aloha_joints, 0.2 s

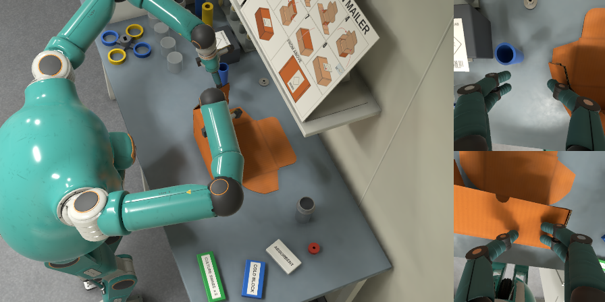R joints 111 48 -82 106 98 -83 157, 440 -49 163, 11 -1 -99, 25 -97 4, 35, tips 0 -27 145, 12 26 147, -12 25 147. L joints 105 67 -90 102 -91 77 -33, 526 231 130, 21 9 -97, -1 -100 -10, 59, tips 0 38 145, 12 -38 146, -12 -38 146. Torso joints 468. Base. Camera 71 -927 1662, 22 48 -85, 94 -35 4
[1.839, 1.165, -1.565, 1.778, -1.584, 1.337, -0.577, 0.47, 0.000, 0.038, 0.145, 0.012, -0.038, 0.146, -0.012, -0.038, 0.146, 1.946, 0.833, -1.433, 1.846, 1.718, -1.447, 2.732, 0.28, 0.000, -0.027, 0.145, 0.012, 0.026, 0.147, -0.012, 0.025, 0.147, 0.468, 0.000, 0.000, 0.000]

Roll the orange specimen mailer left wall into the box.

[1.830, 1.054, -1.546, 1.652, -1.546, 1.344, -0.599, 0.48, 0.000, 0.040, 0.145, 0.012, -0.037, 0.147, -0.012, -0.037, 0.147, 1.937, 0.818, -1.453, 1.848, 1.701, -1.445, 2.741, 0.39, 0.000, -0.040, 0.148, 0.012, 0.026, 0.146, -0.012, 0.026, 0.147, 0.467, 0.000, 0.000, 0.000]
